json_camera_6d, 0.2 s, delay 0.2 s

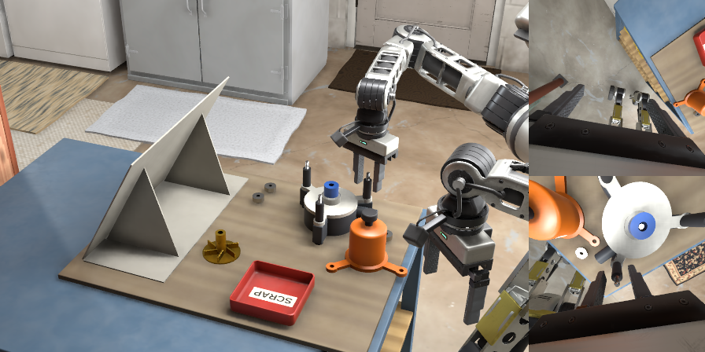R 224 12 1603, 2 85 53, -71 -36 60, 40. L 278 170 1109, 1 85 52, -31 -50 81, 110. Base. Camera 963, -1 -85 -52
{"right": {"position": [0.224, 0.012, 1.603], "rotation": [-0.702, 0.389, -0.597, -0.712, -0.358, 0.604], "gripper": 0.040}, "left": {"position": [0.278, 0.170, 1.109], "rotation": [-0.952, 0.171, -0.253, -0.305, -0.495, 0.814], "gripper": 0.110}, "base": [0.000, 0.000, 0.000]}

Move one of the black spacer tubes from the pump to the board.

{"right": {"position": [0.224, 0.019, 1.608], "rotation": [-0.703, 0.385, -0.598, -0.711, -0.359, 0.605], "gripper": 0.040}, "left": {"position": [0.278, 0.170, 1.109], "rotation": [-0.952, 0.171, -0.253, -0.305, -0.495, 0.813], "gripper": 0.110}, "base": [0.000, 0.000, 0.000]}
